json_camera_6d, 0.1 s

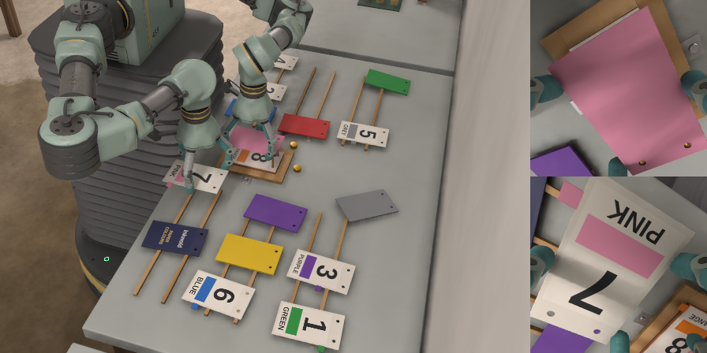R -142 -16 1283, -1 72 69, 29 -66 69, 95, tips 0 -62 146, 45 27 147, -45 27 147. L -30 -80 1380, -3 72 69, 29 -65 70, 98, tips 0 61 146, 47 -28 147, -48 -29 147. Base. Camera 968, 2 -72 -69
{"right": {"position": [-0.142, -0.016, 1.283], "rotation": [-0.956, -0.211, 0.206, 0.294, -0.658, 0.694], "gripper": 0.095, "thumb": [0.000, -0.062, 0.146], "index": [0.045, 0.027, 0.147], "middle": [-0.045, 0.027, 0.147]}, "left": {"position": [-0.030, -0.080, 1.380], "rotation": [-0.956, -0.218, 0.194, 0.291, -0.654, 0.699], "gripper": 0.098, "thumb": [0.000, 0.061, 0.146], "index": [0.047, -0.028, 0.147], "middle": [-0.048, -0.029, 0.147]}, "base": [0.000, 0.000, 0.000]}

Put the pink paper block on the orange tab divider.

{"right": {"position": [-0.142, -0.016, 1.283], "rotation": [-0.956, -0.211, 0.206, 0.294, -0.657, 0.694], "gripper": 0.092, "thumb": [0.000, -0.059, 0.147], "index": [0.045, 0.026, 0.147], "middle": [-0.045, 0.026, 0.147]}, "left": {"position": [-0.031, -0.076, 1.384], "rotation": [-0.956, -0.218, 0.194, 0.291, -0.654, 0.699], "gripper": 0.096, "thumb": [0.000, 0.058, 0.146], "index": [0.047, -0.026, 0.147], "middle": [-0.049, -0.027, 0.147]}, "base": [0.000, 0.000, 0.000]}
